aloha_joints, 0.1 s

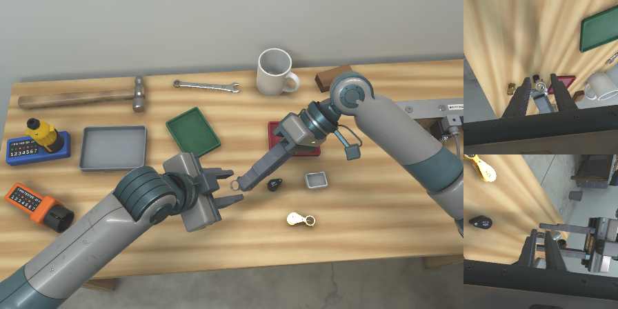R joints 59 0 -51 67 94 -85 25, 585 202 107, -39 71 -59, -29 51 81, 17. L joints 59 63 -64 118 83 -58 -25, 581 238 91, 30 -51 -81, 94 31 15, 43. Torso joints 613. Camera 332 257 840, 39 -3 -92, -7 -100 1
[1.026, 1.105, -1.122, 2.060, 1.440, -1.018, -0.430, 0.33, 1.030, 0.002, -0.896, 1.172, 1.645, -1.479, 0.434, 0.13, 0.613]

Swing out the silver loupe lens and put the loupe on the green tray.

[1.029, 1.101, -1.121, 2.061, 1.440, -1.021, -0.426, 0.33, 1.030, 0.001, -0.896, 1.172, 1.645, -1.479, 0.435, 0.00, 0.613]
